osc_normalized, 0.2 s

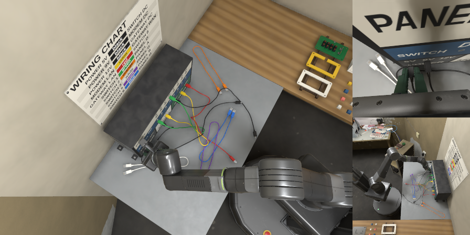R 654 410 832, 50 13 -86, 25 -97 0, 12. Base. Camera 436 434 1878, 23 -20 -95, -68 -73 -1

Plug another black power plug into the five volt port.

[0.024, 0.006, 0.002, 0.000, 0.000, 0.000, 1.00, 0.000, 0.000, 0.000]
